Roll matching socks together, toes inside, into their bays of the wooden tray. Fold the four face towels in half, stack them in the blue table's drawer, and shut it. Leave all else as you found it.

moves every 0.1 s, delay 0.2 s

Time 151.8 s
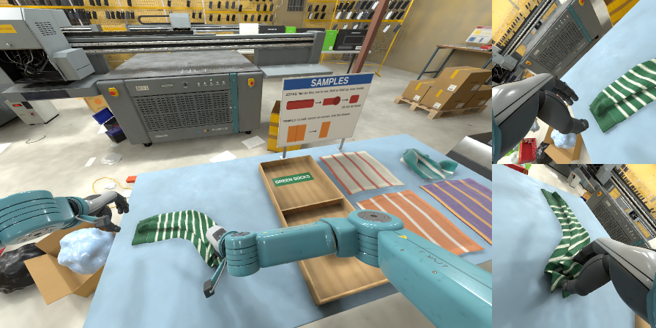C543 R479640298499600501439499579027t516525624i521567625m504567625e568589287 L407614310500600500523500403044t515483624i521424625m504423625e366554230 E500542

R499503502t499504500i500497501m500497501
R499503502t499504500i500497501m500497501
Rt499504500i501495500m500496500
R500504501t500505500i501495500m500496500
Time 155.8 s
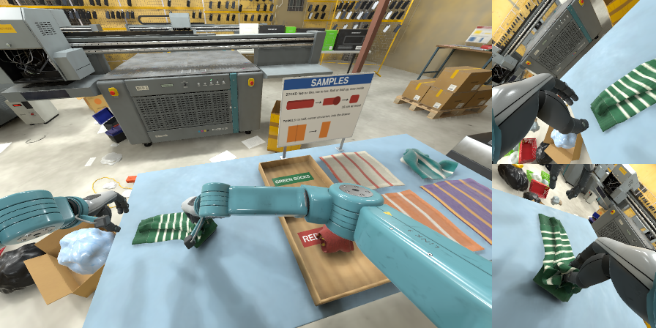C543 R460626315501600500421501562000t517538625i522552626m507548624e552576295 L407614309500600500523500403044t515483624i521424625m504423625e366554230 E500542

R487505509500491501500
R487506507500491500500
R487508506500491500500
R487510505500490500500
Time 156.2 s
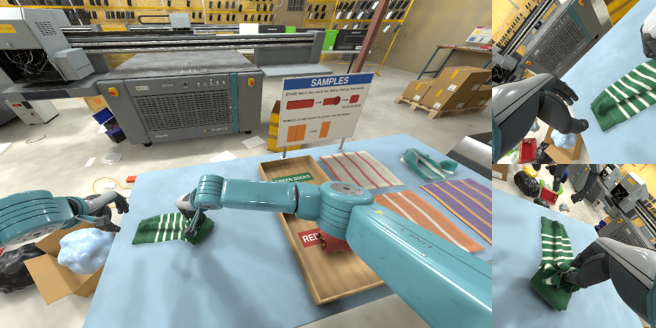C543 R455628318501600500414501551000t517538625i522552626m508548625e547575294 L407614309500600500523500403044t515483624i521424625m504423625e366554230 E500542

R488512504500490500500
R490512503500491501500
R491511501500491501500
R492509500500493500500
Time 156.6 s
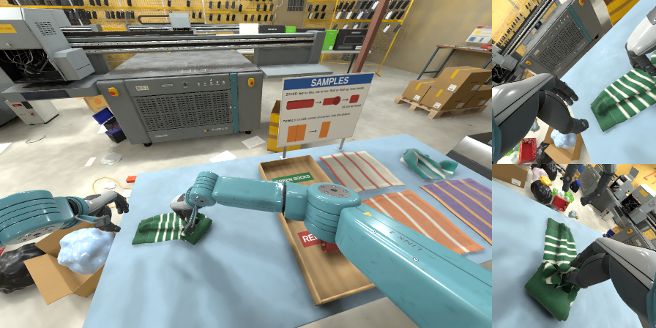C543 R450633320501600499408501540000t517538625i522552626m508548625e542575293 L407614309500600500523500403044t515483624i521424625m504423625e366554230 E500542

R495507500500495500500
R497505500
hold
hold
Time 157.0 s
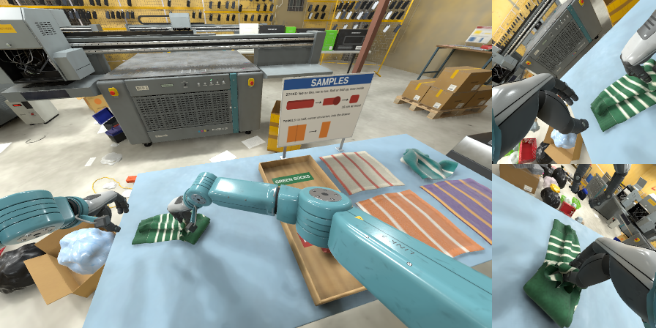C543 R447636320501600499405501531000t517538625i522552626m508548625e538576291 L407614309500600500523500403044t515483624i521424625m504423625e366554230 E500542

R499500500
R497500501t502531485i497479490m497493495
R497500501t499510495i498497497m497506499
R497501501t498489499i499514500m498519501
R497501502t499484500i500518500m499517501
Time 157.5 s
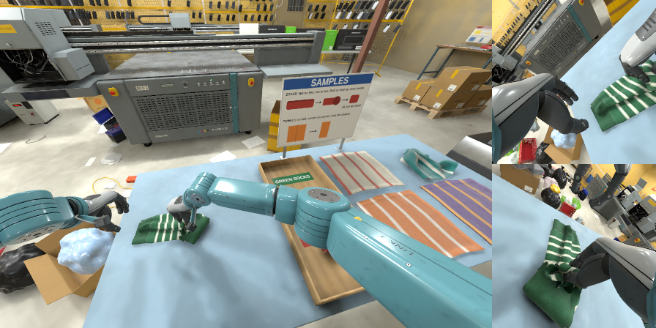C543 R446636320500600499405501531000t517538625i521552626m506548624e536576291 L407614309500600500523500403044t515483624i521424625m504423625e366554230 E500542

R496500501t499481501i500519499m500519501
R496500501t499484500i500511499m500509500
R497500501t499490499i500503499
R497500501t500499500i500499500
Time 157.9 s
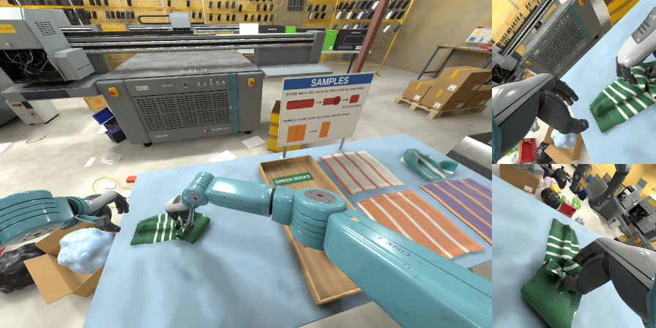C543 R445636321500600499405501531026t515526624i521568626m504566625e534576290 L407614309500600500523500403044t515483624i521424625m504423625e366554229 E500542

R497500502t500503500
R497500501t500505501
R497500501
R496500501
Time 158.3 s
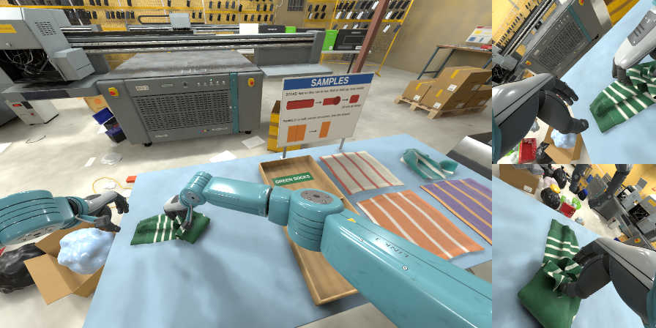C543 R444636321500600499405501531037t515519624i521571625m504571625e532575289 L407614309500600500523500403044t515483624i521424625m504423625e366554230 E500542

R496500501t500501500
hold
hold
hold
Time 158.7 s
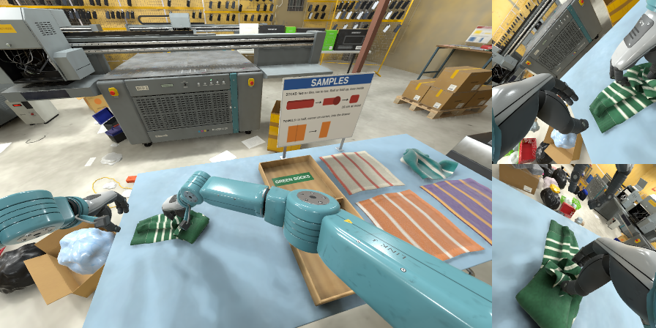C543 R442636322501600499405501531034t515522625i521571625m504571625e530575289 L407614309500600500523500403044t515483624i521424625m504423625e366554230 E500542

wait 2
R500494500t500494500i500506500m500506500
R501487500t500493500i500507500
R502481499
R503477498501501500500e510488509
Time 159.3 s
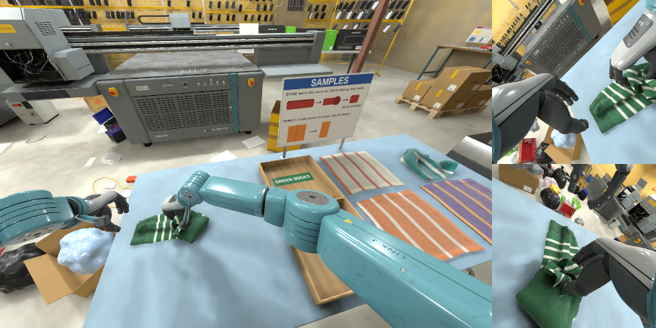C543 R442635322500600499405501531035t515522624i521572625m504572625e531575289 L407614309500600500523500403044t515483624i521424625m504423625e366554229 E500542

R506476497501502501500e515488511
R510478495501503502500
R515482493501504503500 L500500500
R519485492501504503500
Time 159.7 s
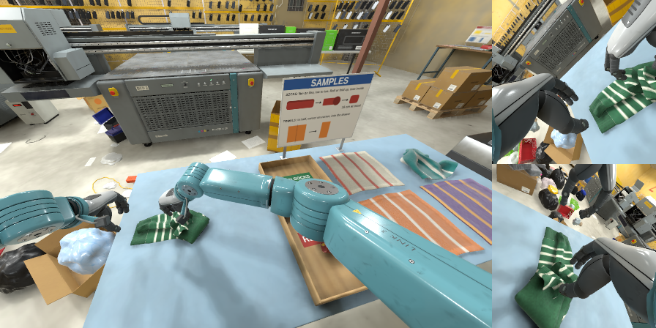C543 R444626321500600501405499532047t515516624i521578625m504577625e535570293 L407614310500600500523500403044t515483624i521424625m504423625e366554230 E500542

R521489490501504503500
R523493490501505503500
R524498490501505503500
R524501490501504503500
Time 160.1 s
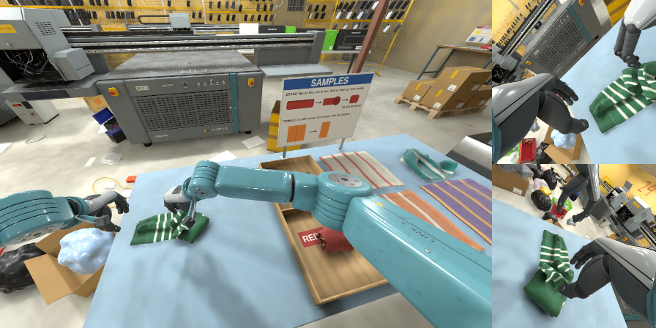C543 R451619318495600503408494538047t515516624i521578625m504577625e547570296 L407614310500600500523500403044t515483624i521424625m504423625e366554230 E500542

R524502490501504503500
R524502491501504502500
R522503492501504502500e524505497
R520504492500503502500
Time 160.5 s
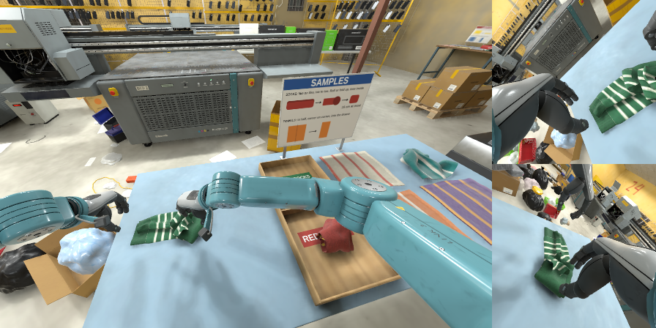C543 R461619314490599505411489544047t515516624i521578625m504577625e560574296 L407614309500600500523500403044t515483624i521424625m504423625e366554230 E500542

R515504494500502501500
R510503497
R505502498
hold
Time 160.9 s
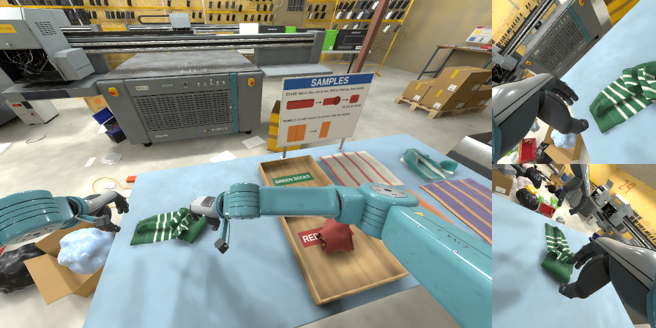C543 R470620311488599507413486548047t515516624i521578625m504577625e570577294 L407614309500600500523500403044t515483624i521424625m504423625e365553230 E500542

R500500500
hold
R499500501t500501500
R496501502i500499500
R493503503500499500500
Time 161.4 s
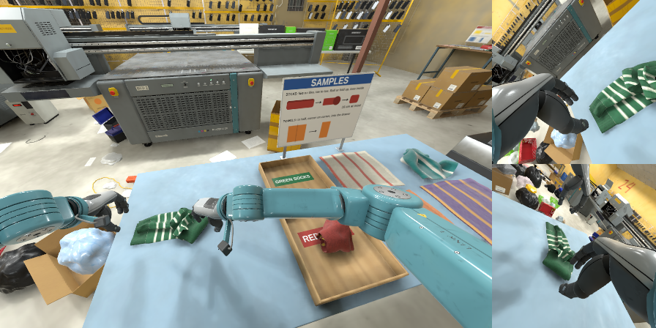C543 R471620310488599507414486548047t515516624i521578625m504577625e571577294 L407614309500600500523500403044t515483624i521424625m504423625e366553230 E500542

R490506504
R487508505500498499500
R487509505500498499500
R487510505500498500500
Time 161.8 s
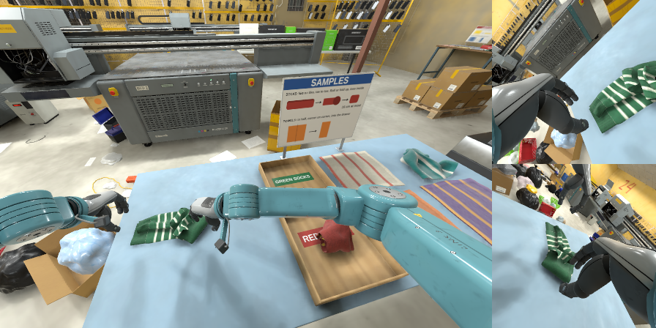C543 R468622311488599507413486548046t515517624i521577625m504577625e568577294 L407614309500600500523500403044t515483624i521424625m504423625e366553230 E500542

R488512504
R489512504500499500500
R490512504
R491513504
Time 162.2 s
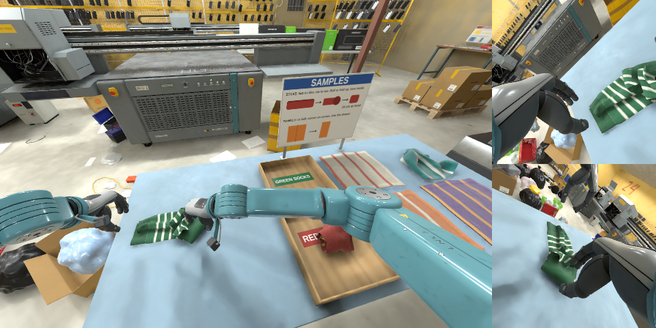C543 R463626313489599506412487545046t515517624i521577625m504577625e562578294 L407614309500600500523500403044t515483624i521424625m504423625e366553230 E500542

R493514503500500500500
R495515503
R497515501
R499515500
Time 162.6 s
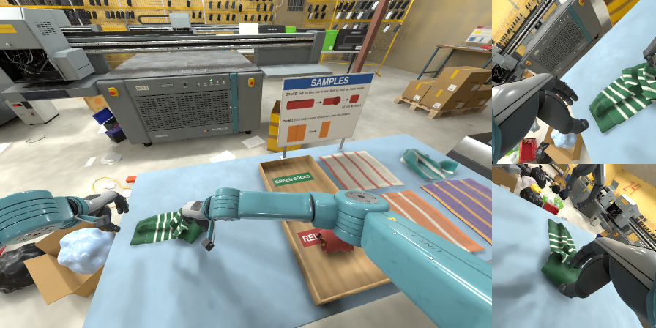C543 R459633315489599506411488545046t515517624i521577625m504577625e557581292 L407614309500600500523500403044t515483624i521424625m504423625e366553230 E500542

R500511500
R501507501
R500504500
Rm500500501
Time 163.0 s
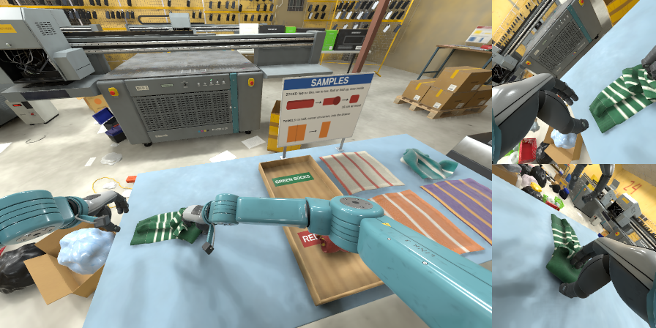C543 R458638315489599506411488545046t515517624i521577625m504577625e556583291 L407614309500600500523500403044t515483624i521424625m504423625e366553230 E500542

hold
Rm499500501
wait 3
R501502500
hold
R500503501
hold
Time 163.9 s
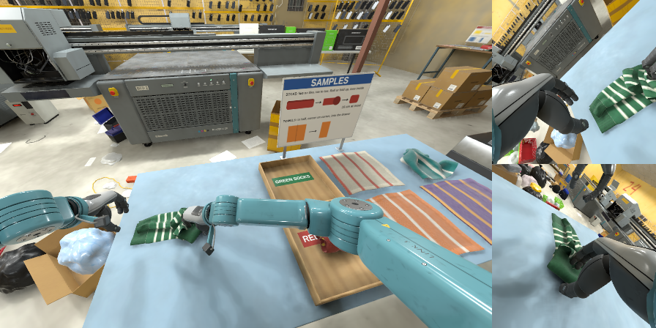C543 R458639315489599506411487545045t515517624i521577625m504577625e556584291 L407614309500600500523500403044t515483624i521424625m504423625e366553230 E500542

hold
Rm501500501
Rm501501501
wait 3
Rt500505500i500496500m500496500
R499503500500500501500i500495500m500495500
R498503501501500502500t500505500
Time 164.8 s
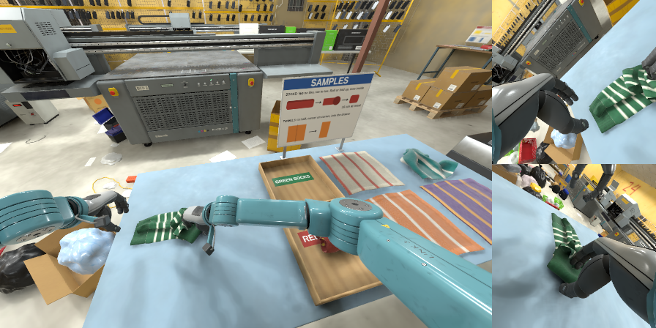C543 R458639315488599506411487545044t515517624i521576625m505576625e556584291 L407614309500600500523500403044t515483624i521424625m504423625e366553230 E500542

R498502502501500503500t500504500i500495500m500495500
Rt500504500i500495500m500495500
R498503501501500502500t500504500m500495500
R497503501502500503500t500505500i500495500m500495500
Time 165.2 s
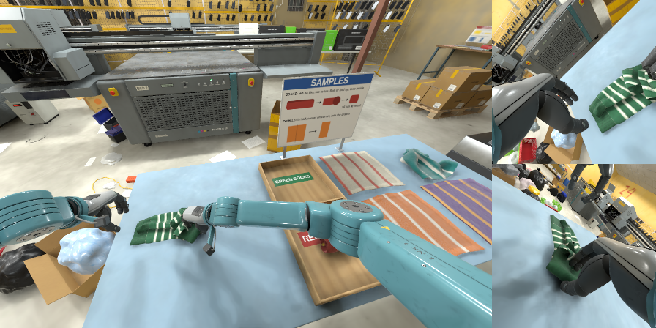C543 R457639316485599507412483544034t515522625i521571625m505571625e557585290 L407614309500600500523500403044t515483624i521424625m504423625e366553230 E500542

R498503501502500503500t500505500i500495500m500495500
R498503502501500504500t500505500i500495500m500496500
R498503502502500505500t500505500i500495500m500495500
R498503501503500505500t500505500i500495500m500495500
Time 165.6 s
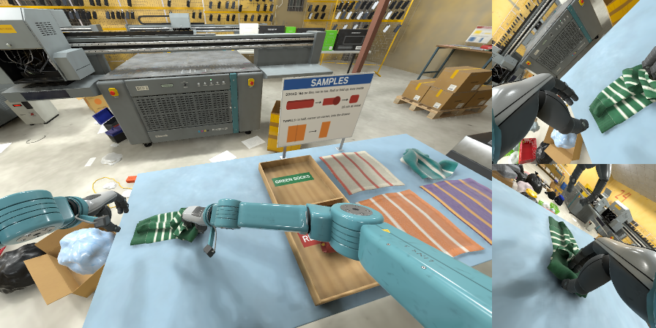C543 R456639316481598510413479544024t515526625i521565625m504566625e557586289 L407614309500600500523500403044t515483624i521424625m504423625e365553230 E500542

R498503501503500506500t500505500i500495500m500496500
R499502501504500508500t500505500i500495500m500495500
R499503501505501510500t500505500i500495500m500495500
R499503501505501510500t500505500i500494500m500495500
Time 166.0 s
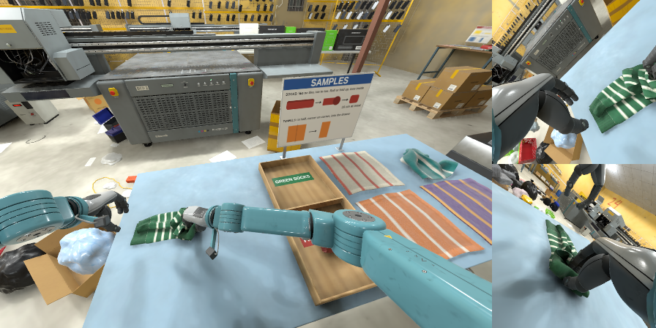C543 R455639317471595514415468542012t515532625i521559626m504560625e560591286 L407614309500600500523500403044t515483624i521424625m504423625e366553230 E500542

Rt500505500i500494500m500495500
Rt500506500i500493500m500494500
Rt500501499i500492498m500494499
Rt500501499i500491498m500493499
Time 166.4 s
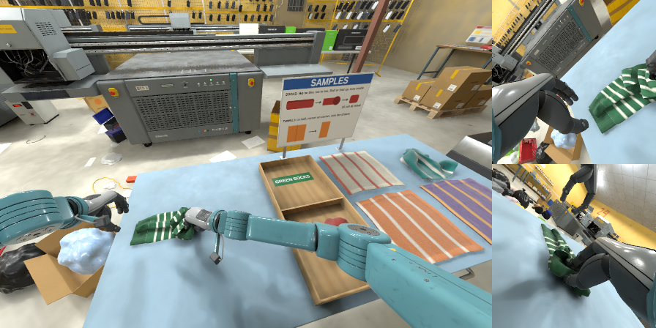C543 R454639317463591518419459541006t515535625i521556627m504557626e561595282 L407614309500600500523500403044t515483624i521424625m504423625e365553230 E500542

Rt501508498m500496498
R501504500500500500500t502523493i498486495m500493496
R501504500t504535485i497478489m501489493
Rt505540480i496473486m501486492
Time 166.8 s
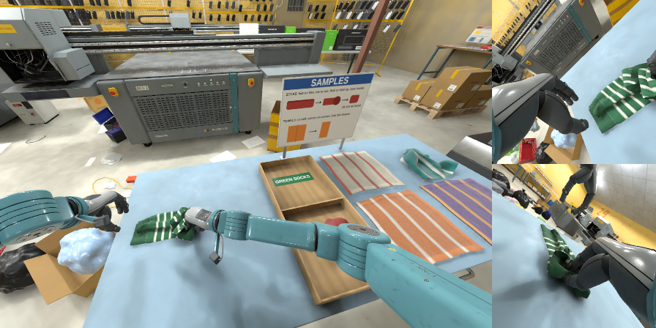C543 R454638317463591518419458541004t515534625i522552626m504554627e561595282 L407614309500600500523500403044t515483624i521424625m504423625e366553230 E500542

hold
Ri497473486
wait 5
R504503501
R508502501
R513501502500499499500
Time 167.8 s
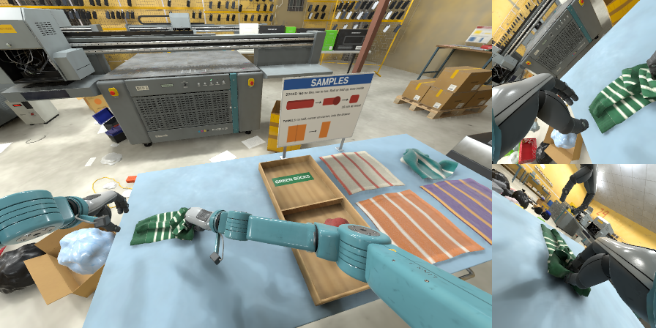C543 R454639317462591519419458541002t515536625i521552626m506555626e562596282 L407614309500600500523500403044t515483624i521424625m504423625e366553230 E500542

R516501503500498498500
R517499504499498497500
R517498504499498497500
R517496504499497497500
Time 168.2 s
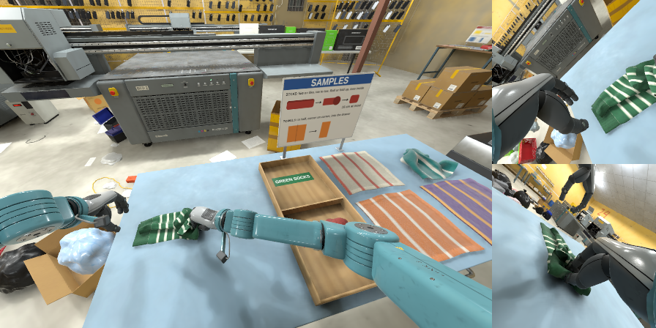C543 R459639318463591518418459540002t515536625i521552626m506555626e566594283 L407614309500600500523500403044t515483624i521424625m504423625e366553230 E500542

R516494504498497497500
R514492504498496496500
R512491504498496495500
R511489505497495494500
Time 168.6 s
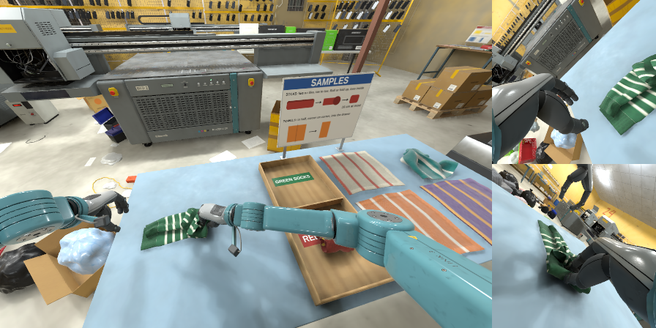C543 R467637320467593515415464537002t515536625i521552626m506555626e573585289 L407614309500600500523500403044t515483624i521424625m504423625e366553230 E500542

R509487504497495493500
R505485503497494492500t505539480
R500484501497493491500
R494484501497494491500e481461515
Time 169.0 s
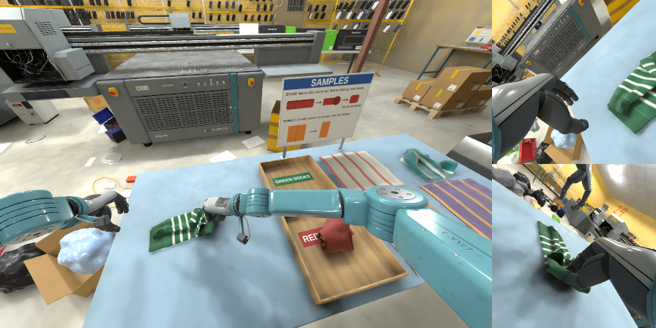C543 R471633321474596510410472533002t515536625i521552626m506554626e574575294 L407614309500600500523500403044t515483624i521424625m504423625e366553230 E500542

R490486500497495492500e477468511
R488489500498495493500
R488491500498496494500
R490494500499497496500 L500500500
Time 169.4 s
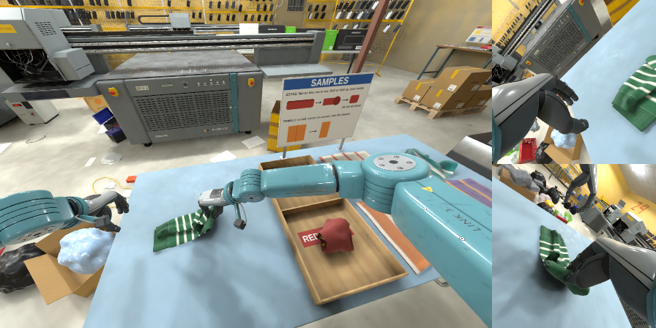C543 R470626322485599504405485526002t515536625i521552626m506554626e567560300 L407614309500600500523500403044t515483624i521424625m504423625e366554230 E500542

R493496500
R497498499500500499500
hold
R499500500
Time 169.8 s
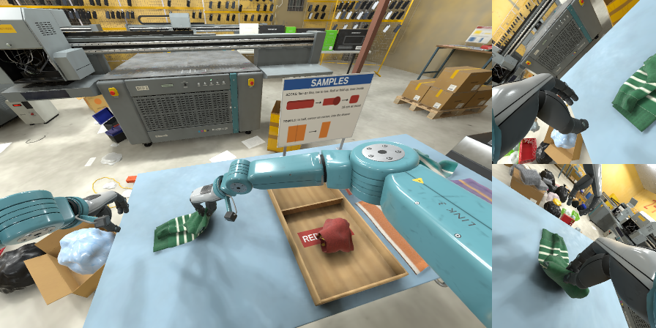C543 R466624321491600502403491522002t515536625i521552626m506554626e560556301 L407614309500600500523500403044t515483624i521424625m504423625e366554230 E500542

hold
hold
hold
hold
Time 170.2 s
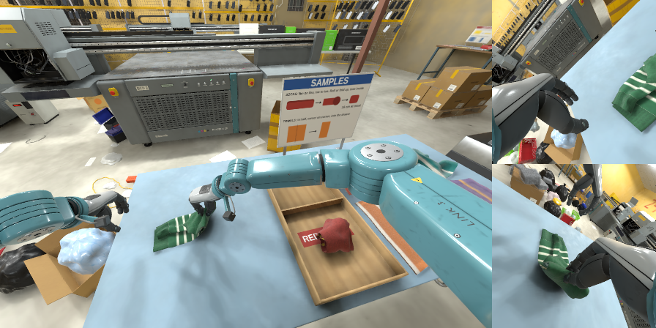C543 R465623321492600502403491522002t515536625i521552626m506554626e560556301 L407614309500600500523500403044t515483624i521424625m504423625e366554230 E500542

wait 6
R497500499499499499500
R492500498499498498500
R488500497499497497500
R486501497499497497500
R485501496499497497500
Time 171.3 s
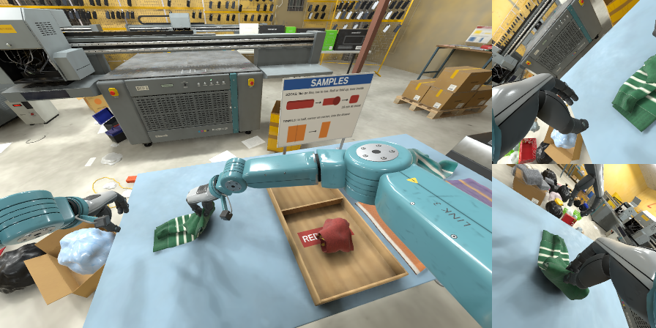C543 R463623321494600501402493520002t515536625i521552626m506554626e558556301 L407614309500600500523500403044t515483624i521424625m504423625e366554230 E500542

R484501496500496497500
R484502496500496497500e482510496
R484502496500497497500e483515494
R485503496500497497500e483515493
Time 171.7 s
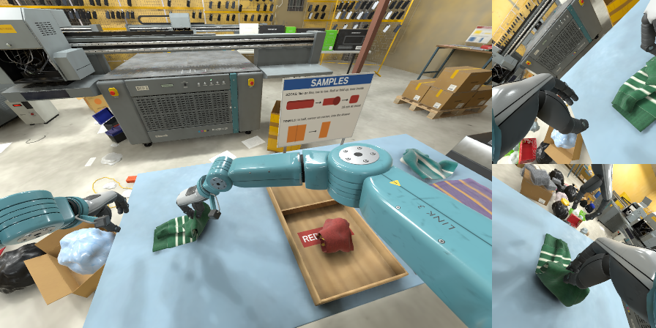C543 R457624319498600500401498515002t516536625i521552626m506554625e550557301 L407614309500600500523500403044t515483624i521424625m504423625e366554230 E500542

R486503496500496498500e482513493
R486505495500496498500e482513492
R486506495500497498500
R487508495500497498500
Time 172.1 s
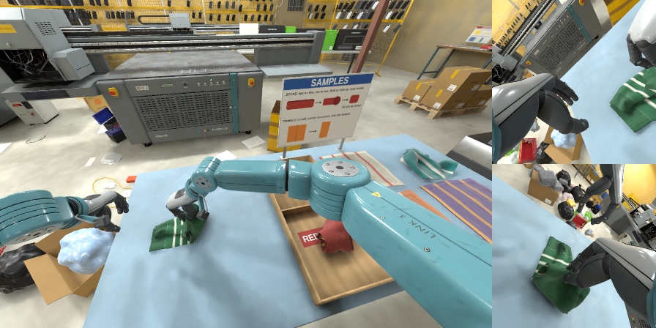C543 R450625317502600500400502509002t516535625i521552626m506554625e540564297 L407614309500600500523500403044t515483624i521424625m504423625e366553230 E500542

R488508496500497498500
R489510496500497499500
R491512497500498499500
R494513498500498500500
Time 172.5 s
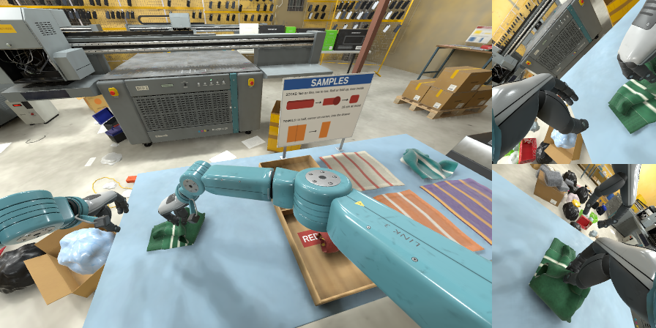C543 R445629315505600500400505504002t516535625i521552626m506553625e533567293 L407614309500600500523500403044t515483624i521424625m504423625e366553230 E500542

R496512498
R497509499500499500500
R498507499
hold
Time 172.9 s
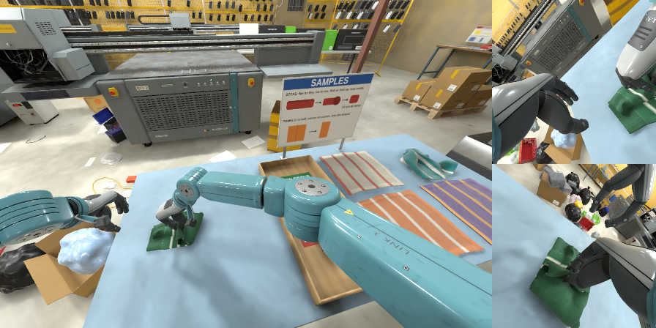C543 R443634314505600499400505502002t516535625i521552626m506554625e529569290 L407614309500600500523500403044t515483624i521424625m504423625e366553230 E500542

hold
hold
hold
R499501500t503534484i497478489m499490495
R497501500t501516493i499494496m498501498
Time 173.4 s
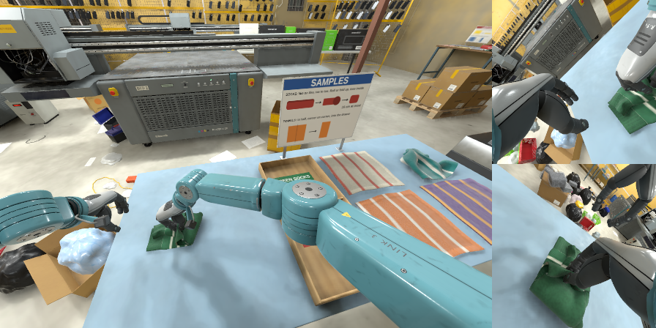C543 R442635314505600499400505502002t516535625i521552626m506554625e529570290 L407614309500600500523500403044t515483624i521424625m504423625e366553230 E500542

R496500500t500495498i500512499m498512499
R496500499t499489499i499517500m499514499
R497500500t500486500i499517499m499515500
R497500500t500487501m500508501
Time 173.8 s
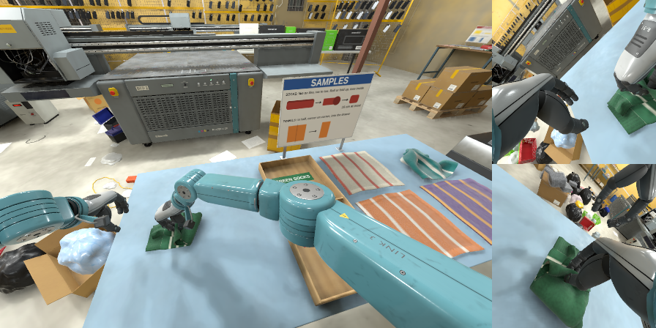C543 R441635314505600499400505502014t515533623i521561625m504563624e527570289 L407614309500600500523500403044t515483624i521424625m504423625e366553230 E500542

R497500500t500490501i500503500m500502501
R497501500t500493500
R497501500t500496500
R497500500t500499500i500499500
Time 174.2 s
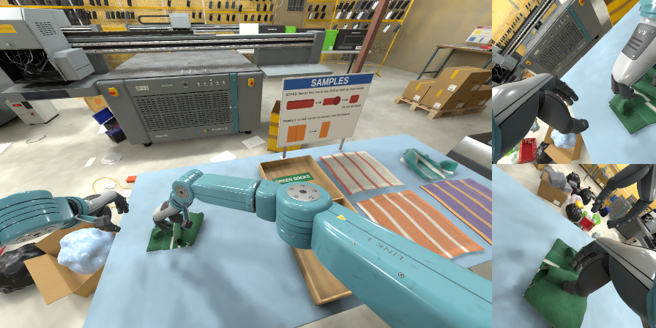C543 R440635314505600499400505502035t515521624i521571625m504570625e526570289 L407614309500600500523500403044t515483624i521424625m504423625e366553230 E500542

R498500501t500501500
R498500500t500502500i500499500
Rt500503500
Rt500504500
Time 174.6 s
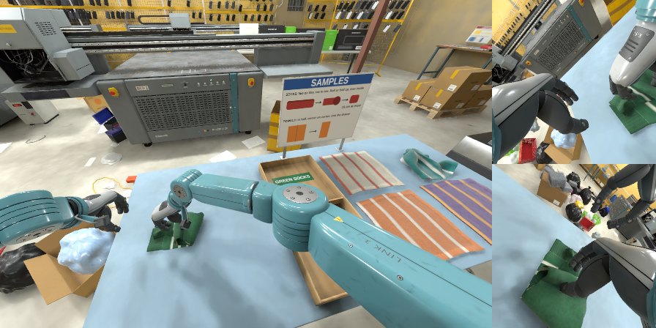C543 R439635314505600499400505502035t515519624i521570626m504569625e524570288 L407614309500600500523500403044t515483624i521424625m504423625e366553230 E500542

Rt500504500
Rt500504500
Rt500503500
Rt500503500
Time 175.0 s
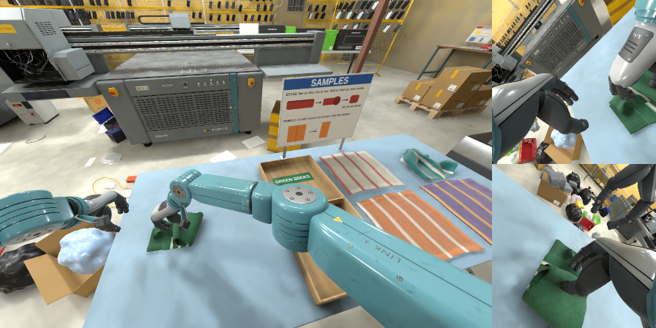C543 R439635314505600499400505502031t515523624i521569626m504569625e523570287 L407614309500600500523500403044t515483624i521424625m504423625e366553230 E500542

Rt500500501i500502500m500502500
R500495500500501500500t500493500i500508500m500507500
R501488500500501501500t500489500i500509500m500509500
R503481501501501502500t500489500
R505475501501502503500t500494500
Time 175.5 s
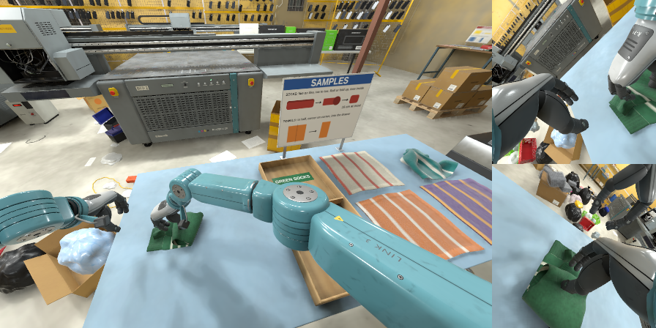C543 R439633314505600499400505503037t515522625i521573626m504573626e524569288 L407614309500600500523500403044t515483624i521424625m504423625e366553230 E500542

R510474501500501504500t500499500
R516477502500500505500
R521482503500500504500
R524485503500500504500
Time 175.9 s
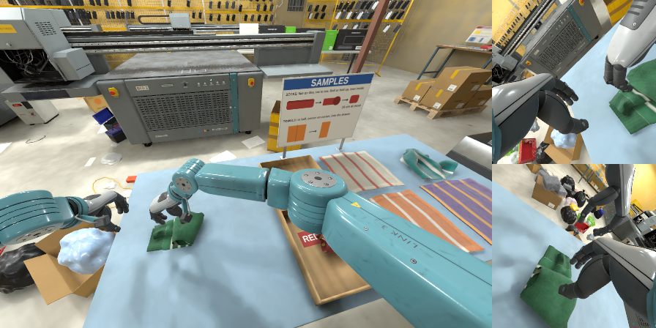C543 R443622315499600501400499505049t515514625i521578626m504579626e535565295 L407614309500600500523500403044t515483624i521424625m504423625e366553230 E500542

R527490503500500505500
R529495503500500505500
R529499502500500505500
R529501500500500505500
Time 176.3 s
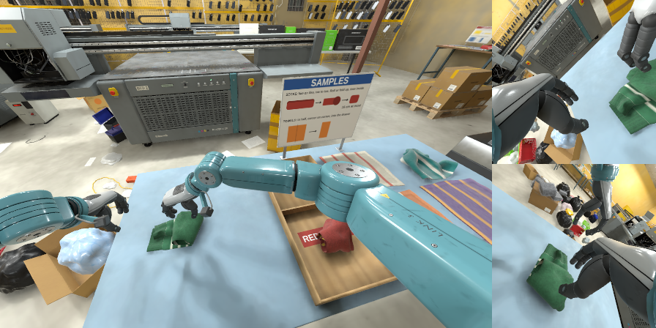C543 R454617316492600501400492505049t515515625i521578626m504579626e551566299 L407614309500600500523500403044t515483624i521424625m504423625e366553230 E500542

R528502499500501505500
R526502500500501504500
R520502500499501503500
R513502499499500502500
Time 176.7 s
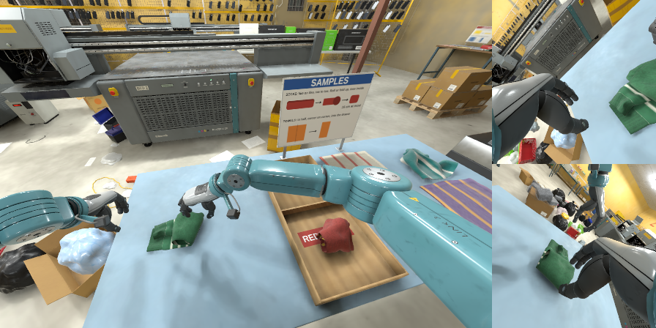C543 R464618316485599502401485506049t515515625i521578626m504579626e563568298 L407614309500600500523500403044t515483624i521424625m504423625e366553230 E500542

R507501500500500501500
hold
hold
hold
